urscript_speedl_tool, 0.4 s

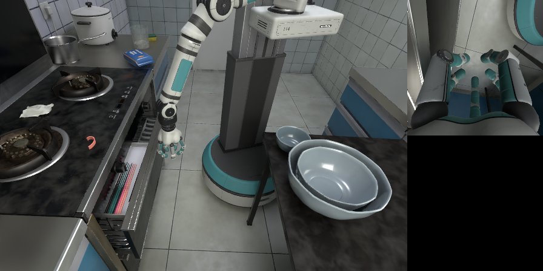R -132 742 729, 2 100 0, 79 -2 -61, 45, tips 0 -30 146, 29 -9 147, 18 24 146, -18 25 146, -29 -9 147. Camera 906, 2 66 75, 100 -2 0

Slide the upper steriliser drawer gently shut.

speedl(in_tool([-0.062, -0.089, -0.001, 0.02, -0.01, 0.00]), a=5)
rq_move(180)
set_thumb([0.000, -0.002, 0.000])
set_index([0.000, 0.000, 0.000])
set_middle([0.000, 0.000, 0.000])
set_ring([0.000, 0.000, 0.000])
set_little([0.000, 0.000, 0.000])
